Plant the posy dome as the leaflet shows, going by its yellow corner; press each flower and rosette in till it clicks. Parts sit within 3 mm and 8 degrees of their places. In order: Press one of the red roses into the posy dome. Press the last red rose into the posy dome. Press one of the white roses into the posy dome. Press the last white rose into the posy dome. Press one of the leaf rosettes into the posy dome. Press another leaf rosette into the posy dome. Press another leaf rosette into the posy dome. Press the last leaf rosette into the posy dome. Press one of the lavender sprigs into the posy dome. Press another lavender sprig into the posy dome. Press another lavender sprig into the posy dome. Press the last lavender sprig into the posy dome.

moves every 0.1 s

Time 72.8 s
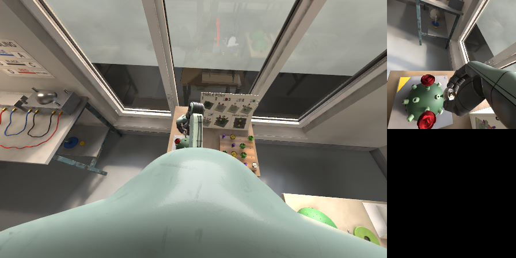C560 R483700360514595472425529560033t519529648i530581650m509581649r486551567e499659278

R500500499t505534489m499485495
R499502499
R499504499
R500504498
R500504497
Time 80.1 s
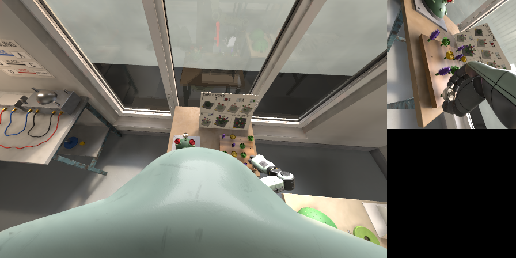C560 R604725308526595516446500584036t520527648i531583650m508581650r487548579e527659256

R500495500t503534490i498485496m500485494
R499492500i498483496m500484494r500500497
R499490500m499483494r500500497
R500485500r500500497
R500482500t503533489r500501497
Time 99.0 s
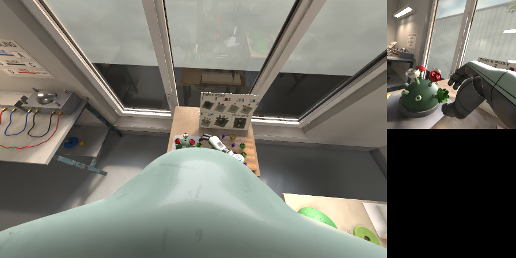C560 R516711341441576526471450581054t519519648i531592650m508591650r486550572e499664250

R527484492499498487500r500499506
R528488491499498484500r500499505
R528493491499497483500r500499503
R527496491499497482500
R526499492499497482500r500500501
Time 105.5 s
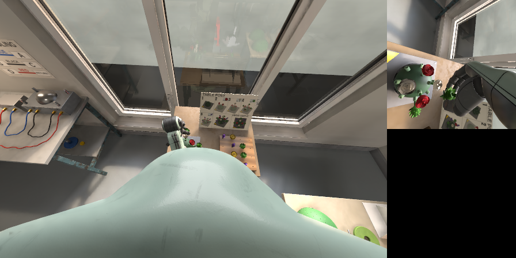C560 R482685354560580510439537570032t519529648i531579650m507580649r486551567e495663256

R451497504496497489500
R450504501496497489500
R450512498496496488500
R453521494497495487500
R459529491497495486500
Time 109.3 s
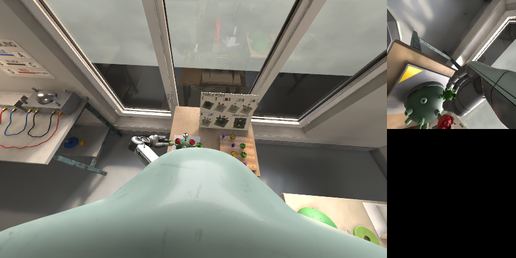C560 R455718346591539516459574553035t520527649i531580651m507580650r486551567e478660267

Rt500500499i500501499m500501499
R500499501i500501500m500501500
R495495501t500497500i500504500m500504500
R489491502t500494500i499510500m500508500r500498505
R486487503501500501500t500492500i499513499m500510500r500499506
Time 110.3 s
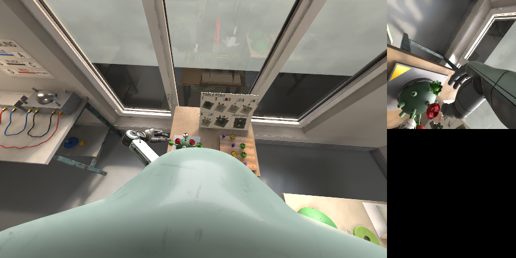C560 R452703351588545514457566562054t520519648i531592650m508592650r487549579e478660268

R538475513510507509500
R545478512510509509500
R549481511511509510500
R551485511511509510500
R551489509510509510500
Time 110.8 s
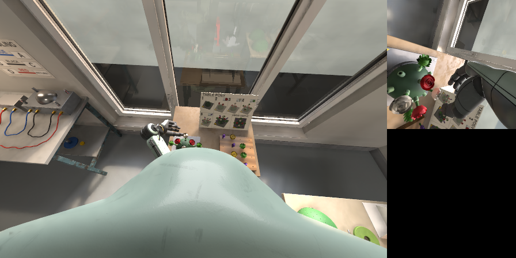C560 R476692357580559511457543579054t520519648i531592650m508592650r487548579e491663260

R551492508510510510500
R552496507510510511500
R552499505509510511500
R551502502509510510500
R550505501508510510500
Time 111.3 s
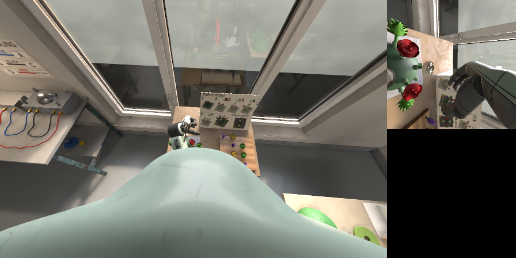C560 R504690360567574508467519592054t520519648i531592650m509592650r487548579e498664249

R550509499507511510500
R550510498507511510500
R550511496506511510500
R551513494505512510500
R551513493505513509500
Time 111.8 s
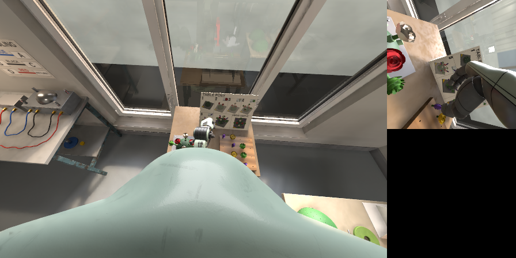C560 R532696358551586505486503599054t520519648i531592650m509592650r487548579e497663244

R551513492504513508500
R550513491503513508500
R550514490502514507500
R551514489501515506500
R551514489500516506500
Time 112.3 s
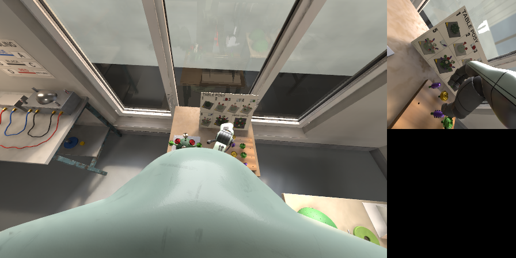C560 R557703353539592499509497600054t520519648i531592650m509592650r487548579e498664249

R549515489500516505500
R548516489500516504500
R545517489499516503500
R540517490499515502500
R529516493500510501500
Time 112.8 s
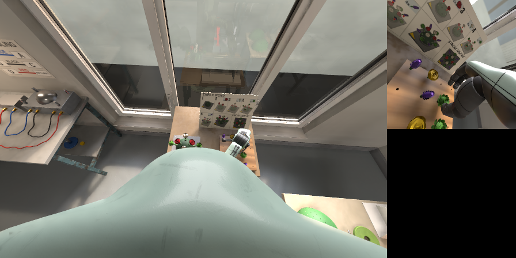C560 R585713346526596488541500591054t520519648i531592650m509592650r487548579e506663258

R517514496500505500500
R508509498
R502503499
hold
hold
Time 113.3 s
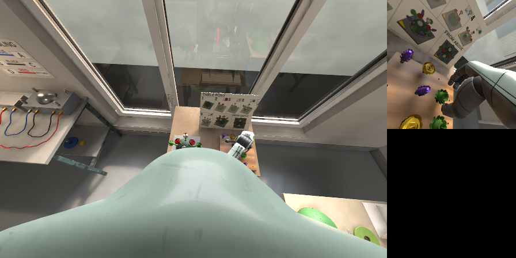C560 R590717345526596487545500589054t520519648i531592650m509592650r487548579e508663259

R500504500
R500508499500501499500
R500512499
R500514500t500501500i500498500m500499500
R500513500t500505500i500495500m500495500
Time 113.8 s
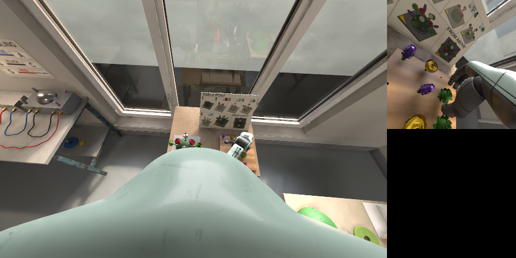C560 R590721344526595486546500589053t520520648i531592650m509592650r487548579e507663259

R500511500i500495500
R500507500i500495500m500495500
R500504500t500503500i500495500m500495500
Rt500503500i500495500
Rt500503500i500495500m500496500
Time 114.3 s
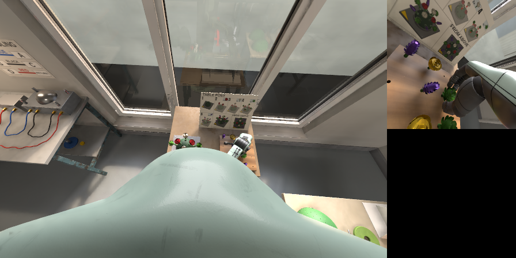C560 R590725344527595487546500589040t520525648i531584650m508584650r487548579e507663259

Rt500504500i500495500m500496500
Rt500499500i500499500m500496500
Rm500496500
Rt500506499i500496499m500498499
R500498500t501520496i499490498m499494498r500501498
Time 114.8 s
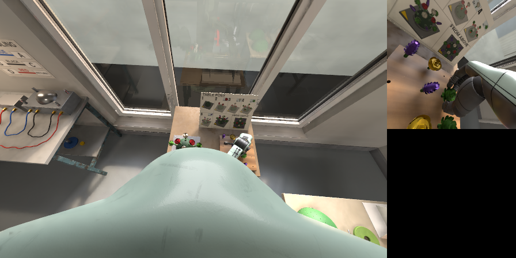C560 R590725344527595487546500589037t520525649i531581650m508580650r487548579e507663259

R500496500t502527494i499487497m499491497r500500496
R500492500m499490497
R500489500i498486496m500489496r500500496
R500485500t502524494i498485496r500500497
R500482500m500488496r500500497
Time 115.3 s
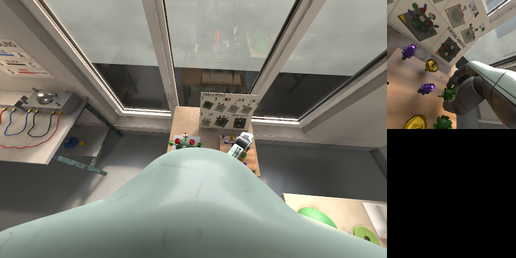C560 R590720344527595487546499589033t519528648i531581650m508580650r487548574e507663259

R500483500t502526493i498485496r500501497
R500486500r500501497
R500491500t503527492i497485495m499488495r500501497
Rt503528492i497484495r500501497
hold
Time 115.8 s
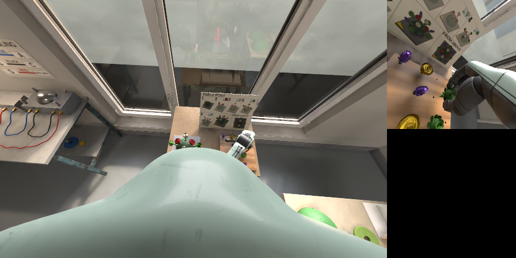C560 R590714344527595487546500589033t519528648i531580650m508579649r486550569e507663259

hold
R499491500t503530491i498483495m500487495r500502499
R498482500
R493473500499500501500t503531491
R486466501
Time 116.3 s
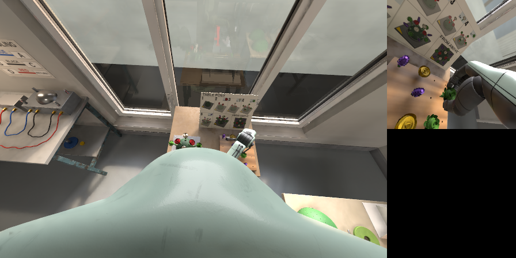C560 R588706344526596486546500589032t519528649i531580650m508579649r486552568e507663259

R476467501498499500500t504533490i498482495m499486495
R466472500497499501500t504534489i498481494m499485494
R456478498497499501500
R450483497496499501500i497481494
R448487496495499501500
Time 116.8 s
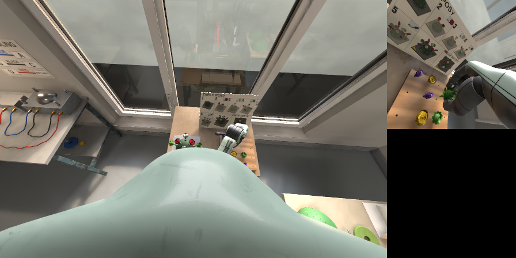C560 R568692344526595483544504590032t519529648i532580650m508579649r486552568e502663255

R448489496495499500500
R448490494494499499500
R448490492494498498500
R450491491495498496500
R453491490495498495500
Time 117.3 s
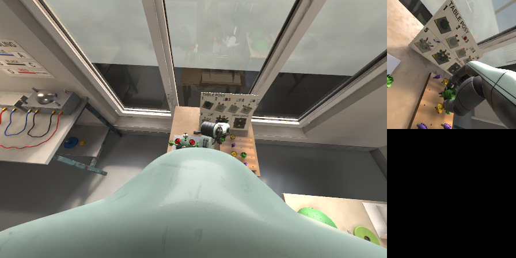C560 R540685340532592475542510590032t519529648i531580650m508579649r486552568e498664248

R456493489495498495500
R459494489496498493500
R461495488497498492500
R464498487498497492500
R466499486499496491500
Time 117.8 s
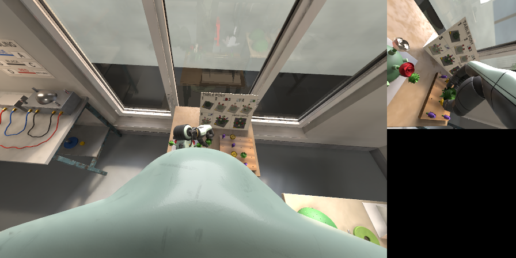C560 R518682333546584472539508592032t519529648i531580650m508579649r486552568e499663243

R467500486499496490500
R469502485500496490500
R471504485502495490500
R473505484503494490500
R475508482504493490500
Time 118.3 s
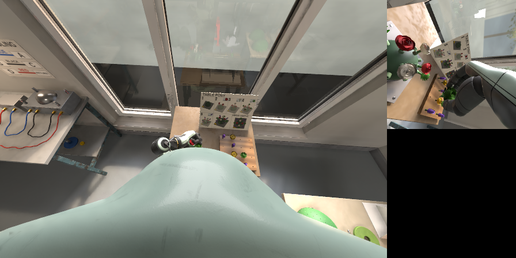C560 R502682325565573481531498595032t519529648i531580650m508579649r486552568e505663239

R476509481505492490500
R478511481506491490500
R480513481508490491500
R482514481508489492500
R484515481509488492500
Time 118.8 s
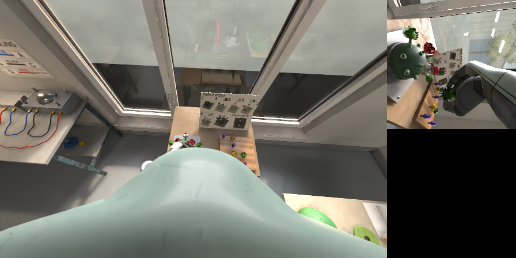C560 R490687316579561504510480597032t519529648i531580650m508579649r486552568e517661237

R486516483510487494500
R488516484509486496500
R490516485509485497500
R491517487509485498500
R492517489509485499500
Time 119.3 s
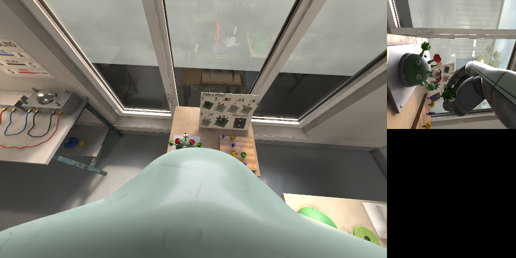C560 R483695309578550538481461590032t519529648i531580650m508579649r486552568e529658243

R494517490509485500500
R495517492509485501500
R497517495508484502500
R498517497507484503500
R499516500507484503500
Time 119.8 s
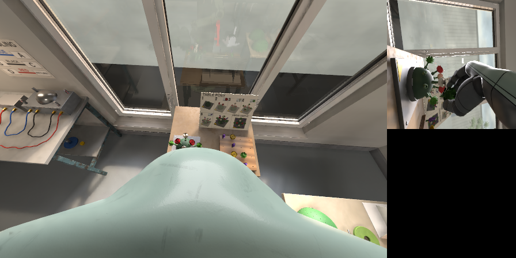C560 R480704306561542567457446573032t519529648i531580650m508579649r486552568e537656253

R500515502507484504500
R501514504506484505500
R501514508505484505500
R503514511505486505500
R503512511503490504500
